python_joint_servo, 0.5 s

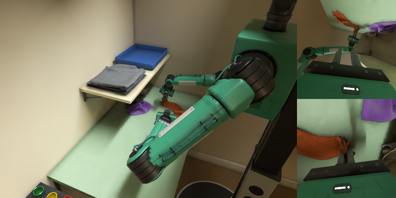R joints 23 23 -25 64 21 -67 93, 634 -366 50, 23 -10 -97, 96 19 20, 7. L joints 39 41 -91 106 -153 0 -165, 430 -16 223, 26 -90 -35, 96 27 0, 30. Torso joints 918. Base. Camera 63 836 953, 43 -71 -56, -85 -53 2
right.servo_j([0.393, 0.405, -0.435, 1.120, 0.370, -1.169, 1.617])
right.gripper.move(0.007)
left.servo_j([0.682, 0.721, -1.584, 1.855, -2.676, 0.008, -2.883])
left.gripper.move(0.030)
torso.move(0.918)
base.move(0.000, 0.000, 0.000)

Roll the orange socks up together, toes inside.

right.servo_j([0.183, 0.532, -0.343, 1.516, 0.404, -1.207, 1.681])
right.gripper.move(0.006)
left.servo_j([0.683, 0.719, -1.586, 1.852, -2.675, 0.006, -2.882])
